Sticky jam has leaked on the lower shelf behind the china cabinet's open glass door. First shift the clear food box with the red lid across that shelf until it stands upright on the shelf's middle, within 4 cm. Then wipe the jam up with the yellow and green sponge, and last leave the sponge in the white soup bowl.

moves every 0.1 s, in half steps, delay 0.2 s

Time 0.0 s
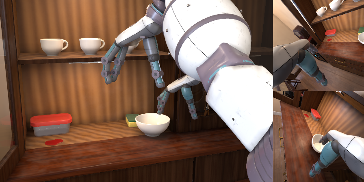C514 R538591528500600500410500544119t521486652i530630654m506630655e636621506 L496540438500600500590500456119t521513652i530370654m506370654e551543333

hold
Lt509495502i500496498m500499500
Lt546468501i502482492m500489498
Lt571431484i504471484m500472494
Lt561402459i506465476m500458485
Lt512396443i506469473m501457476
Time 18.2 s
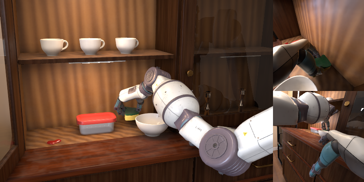C514 R563622497438579499438452562119t521486652i530630654m506630654e716631520 L489602568499585552600504495042t521475654i530413655m506413655e560591438

L429464418510490513500e487504436
L422476422507488508500i500502499e485496449
L415482426507486505500e484492459
L410486429505486502500e482486469
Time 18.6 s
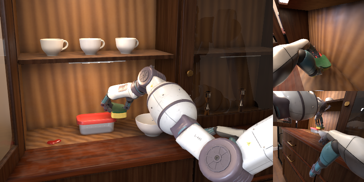C514 R563622497438579499438452562119t521486652i530630654m506630654e716631520 L475594551487581558599514503042t521475654i530413655m505412655e557593423

L408494430504484500500i500503500e482484476
L407502437503482496500
L405514441499480494500
L405528453497480490500
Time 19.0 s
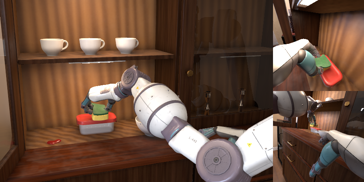C514 R563622497438579499438452562119t521486652i530630654m506630654e716631520 L456592537481578559598514514043t521475654i530412655m505412655e553590416

L404542460495476487500t501495499
L404552469493474483500
L408556471492474482500e474436563
L421552478491478484500e475432565
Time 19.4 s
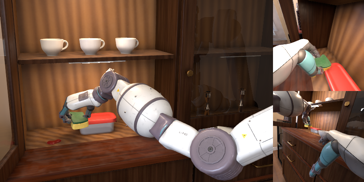C514 R563622497438579499438452562119t521486652i530630654m506630654e716631520 L436599526479581554596506528043t521476654i530412655m505412655e549584420

L437542482491482489500e482436561
L465526490493488492500e489462541
Le495484516
hold
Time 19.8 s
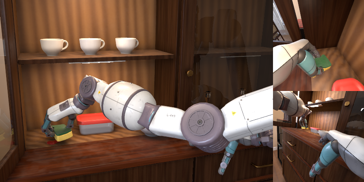C514 R563622497438579499438452562119t521486652i530630654m506630654e716631520 L420609521481586547591497541043t521476653i530412655m505412655e545571432

hold
hold
hold
L501502502
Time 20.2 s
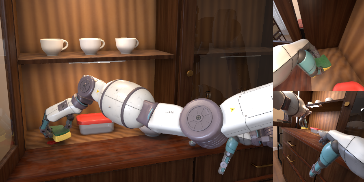C514 R563622497438579499438452562119t521486652i530630654m506630654e716631520 L420609521481587546591497542043t521476653i530412655m505412655e544569434

L501502502
hold
hold
hold
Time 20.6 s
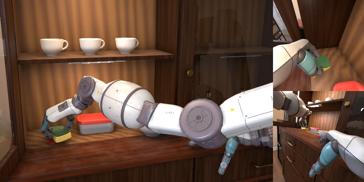C514 R563622497438579499438452562119t521486652i530630654m506630654e716631520 L420609522481587546590497542043t521476653i530412655m505412655e544569434

L500516500
L500530500
L500538500
L500530500
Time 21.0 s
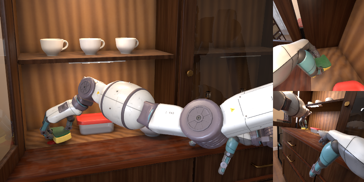C514 R563622497438579499438452562119t521486652i530630654m506630654e716631520 L420611521481587546590497542043t521476653i530412655m505412655e544569435

L500520500
L502512499t500494500
L500488500
L493466495
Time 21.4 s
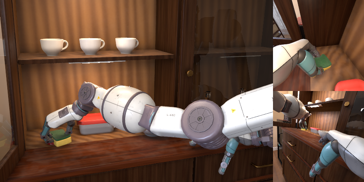C514 R564622497438579499438452562119t521486652i530630654m506630654e716631520 L420615522481587546591498542044t521476653i530412655m506413654e545570436

L472462483
L458480471
L470510475
L488530491
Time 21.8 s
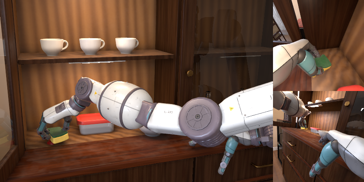C514 R563622497438579499438452562119t521486652i530630654m506630654e716631520 L416609519481587546590497543044t521476654i530412655m505412655e544568435

L498536501
L501532502
L500520500
L503516501
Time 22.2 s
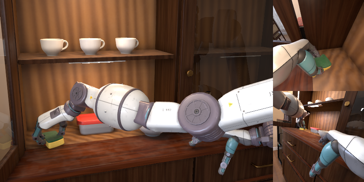C514 R563622497438579499438452562119t521486652i530630654m506630654e716631520 L413614517481587546591497542044t521476654i530412655m506412655e543565437

L514516508
L526514518
L533514525
L529514523
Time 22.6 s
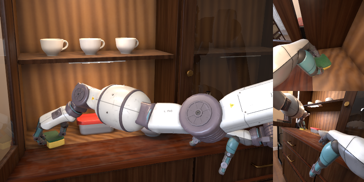C514 R564622497438579499438452562119t521486652i530630654m506630654e716631520 L415615518480587546591498542044t521476654i530412655m506411654e544566437

L506514506
L480514486
L464514472
L463512470
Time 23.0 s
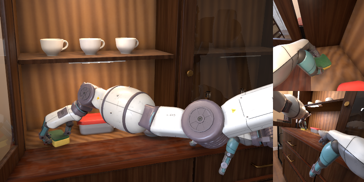C514 R564622497438579499438452562119t521486652i530630654m506630654e716631520 L418615520480587546591499542043t521476654i530412655m506414654e545570436

L492512493
L524512519e507520492
L543512536e513532490
L544514537e514530497
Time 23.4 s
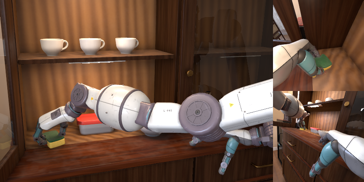C514 R564622497438579499438452562119t521486652i530630654m506630654e716631520 L415615518481587546591498542044t522477654i530412655m506413654e544566437

L517514518e508512502
L485514490e497490504
L466514473e490476503
L461512467
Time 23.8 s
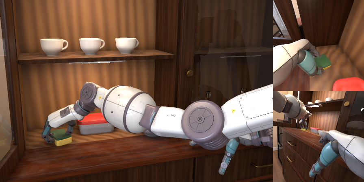C514 R564622497438579499438452562119t521486652i530630654m506630654e716631520 L420615522480587546591499542043t521476654i530412655m506414654e545571436

L460512465
L469512469
L496512489
L525512511
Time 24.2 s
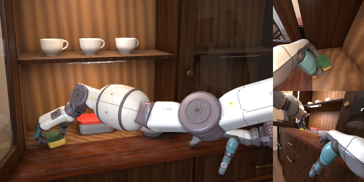C514 R564622497438579499438452562119t521486652i530630654m506630654e716631520 L413615517481587546591497542042t522477654i530412655m506417653e543565437

L541514523
L546514529
L545514532
L540514530
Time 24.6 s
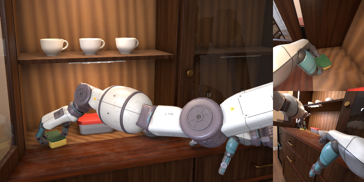C514 R563622496438579499438452562119t521486652i530630654m506630654e716631520 L417615519480587546590498543044t521476654i530412655m506412654e544568435

L511514512
L480514493
L459514480
L452512476
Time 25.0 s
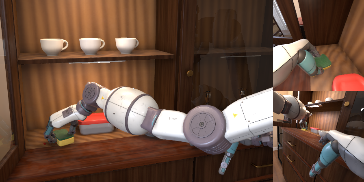C514 R564622497438579499438452562119t521486652i530630654m506630654e716631520 L422615522480587546591499542043t521476654i530412655m506415654e546573434

L453512474
L458510475
L474492482
L491472492
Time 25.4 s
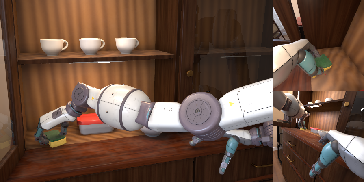C514 R564622497438579499438452562119t521486652i530630654m506630654e716631520 L413615518481587546591497542042t522477654i530412655m506417653e544565438

L507454492
L520444491e496522456
L532448487e500528452
L534458488e503528457
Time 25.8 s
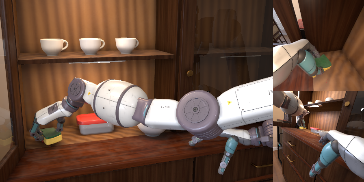C514 R563622497438579499438452562119t521486652i530630654m506630654e716631520 L412608516481587546590497543044t521477654i530412655m506413655e542563437

L521474493
hold
hold
hold
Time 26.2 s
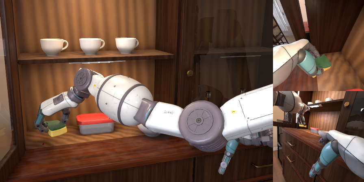C514 R563622497438579499438452562119t521486652i530630654m506630654e716631520 L418600514480587546590498543044t521477654i530412655m505413655e542569428

hold
hold
hold
L500500500
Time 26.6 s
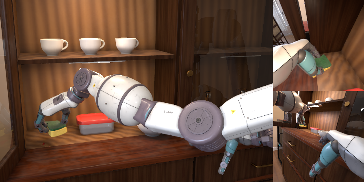C514 R563622497438579499438452562119t521486652i530630654m506630654e716631520 L418601514481587546590497543044t521476654i530412655m506413655e542568428

hold
hold
hold
hold
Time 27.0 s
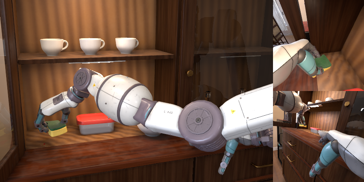C514 R563622497438579499438452562119t521486652i530630654m506630654e716631520 L418600514481587546590497542044t521476654i530412655m505413655e542568428

hold
hold
hold
hold
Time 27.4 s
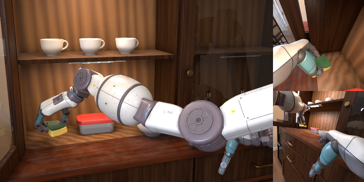C514 R563622497438579499438452562119t521486652i530630654m506630654e716631520 L418600514481587546590497542044t521476654i530412655m505413655e542568428

hold
L500502500
hold
L489516497500496500500
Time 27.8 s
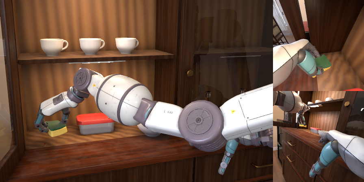C514 R563622497438579499438452562119t521486652i530630654m506630654e716631520 L418600514481587546590497542044t521476654i530412655m506413655e542568428

L475534491500490500500
L466546492500488500500
L465548490500486500500
L474542494501490502500
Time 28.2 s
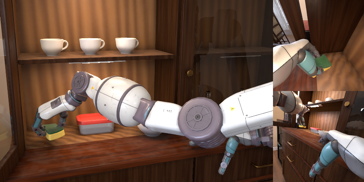C514 R563622497438579499438452562119t521486652i530630654m506630654e716631520 L414605513479587545589497546044t521476654i530412655m505413655e542567431

L485536494499494503500
L496532497
L499528498500498500500
L499522498
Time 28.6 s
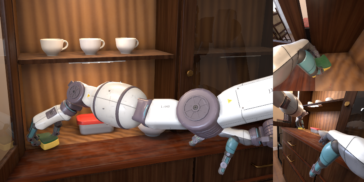C514 R563622497438579499438452562119t521486652i530630654m506630654e716631520 L409613512476587544586497551044t521476654i530412655m505413655e542563437

L500516500
L508516507
L520514516
L529514523
